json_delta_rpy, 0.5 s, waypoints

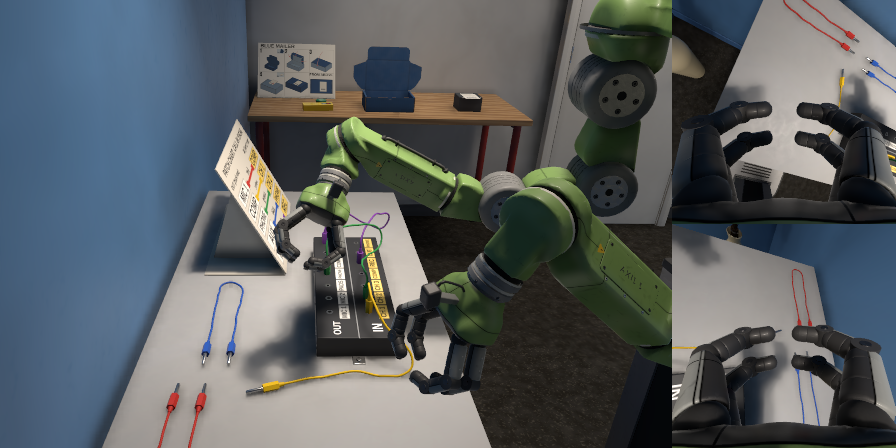R 604 -104 211, 37 65 -66, 90 -10 41, 15, tips 18 -16 131, 18 16 130, -18 16 130, -18 -16 130. L 459 166 210, 49 -5 -87, 34 -91 25, 23, tips 18 20 130, 18 -20 130, -18 -20 131, -18 20 131. Base. Camera 605 718 678, -7 -90 -43, -100 6 3

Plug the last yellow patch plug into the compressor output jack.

{"right": {"position": {"x": 4.4, "y": 37.6, "z": -13.2}, "rotation": {"roll": -23.4, "pitch": -5.8, "yaw": 23.4}, "thumb": {"thumb_x": 0.0, "thumb_y": -0.5, "thumb_z": -0.2}, "index": {"index_x": 0.0, "index_y": 0.7, "index_z": 0.1}, "middle": {"middle_x": 0.0, "middle_y": 0.6, "middle_z": 0.1}, "ring": {"ring_x": 0.0, "ring_y": -0.4, "ring_z": -0.3}}, "left": {"position": {"x": 0.1, "y": 0.0, "z": 0.0}, "index": {"index_x": 0.0, "index_y": -0.3, "index_z": 0.1}, "middle": {"middle_x": 0.0, "middle_y": -0.3, "middle_z": 0.0}, "ring": {"ring_x": 0.0, "ring_y": 0.2, "ring_z": 0.0}}, "base": {"forward": 0.1, "left": 0.0, "turn_left": 0.0}}
